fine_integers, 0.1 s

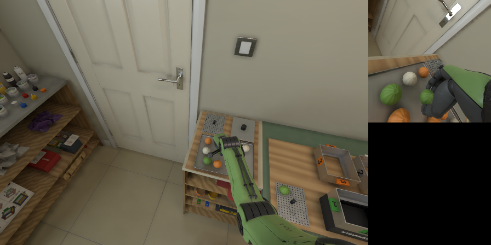R 612 -247 57, 2 -20 -98, 100 7 1, 35, tips 15 22 124, 23 72 125, 7 73 125, -10 42 61. Base. Camera 129 -9 821, 67 -8 -74, -11 -99 0
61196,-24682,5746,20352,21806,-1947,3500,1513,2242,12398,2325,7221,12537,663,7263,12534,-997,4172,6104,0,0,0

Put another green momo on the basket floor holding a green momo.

59319,-25967,7671,20818,21343,-1956,1994,1521,2592,12360,2302,7028,12509,661,7115,12503,-994,4135,6141,10,0,0
